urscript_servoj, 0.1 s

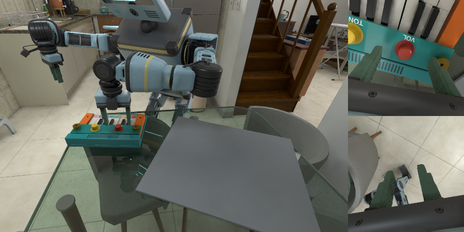R joints 132 73 -79 123 -79 104 67, 421 -351 143, 0 0 -100, -27 -96 0, 36. L joints 127 23 -86 98 -88 94 -76, 514 66 82, 0 -1 -100, -49 87 0, 73. Torso joints 268. Base. Camera 940 481 479, -77 -33 -55, -41 91 2
servoj([2.3013, 1.2762, -1.3761, 2.1386, -1.3792, 1.8079, 1.1633]) # right
rq_move(171) # right
servoj([2.2186, 0.4030, -1.5008, 1.7046, -1.5312, 1.6424, -1.3221]) # left
rq_move(86) # left
set_torso([0.268])
set_base([0.000, 0.000, 0.0000])

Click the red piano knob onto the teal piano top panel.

servoj([2.2466, 0.4713, -1.5112, 1.7755, -1.4933, 1.6395, -1.1864]) # left
rq_move(24) # left
set_base([0.000, 0.000, 0.0002])
